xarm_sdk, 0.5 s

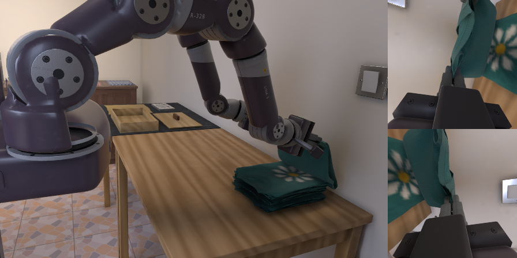R 701 -64 195, 93 22 -30, 31 1 95, 7. L 697 89 201, 93 -22 -30, -31 0 -95, 8. Base. Camera 84 -642 437, 38 88 -28, 92 -38 5
right.set_servo_cartesian([701.2, -64.4, 195.4, 107.5, -3.6, 102.4])
right.set_gripper_position(67)
left.set_servo_cartesian([697.4, 88.6, 200.6, -107.5, -4.2, -102.3])
left.set_gripper_position(73)
base.move(0.0, 0.0, 0.0)

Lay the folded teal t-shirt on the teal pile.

right.set_servo_cartesian([669.1, -65.3, 172.6, 106.7, -3.4, 102.5])
right.set_gripper_position(52)
left.set_servo_cartesian([665.4, 88.2, 176.7, -106.6, -3.9, -102.3])
left.set_gripper_position(52)
base.move(0.0, -0.1, 0.0)
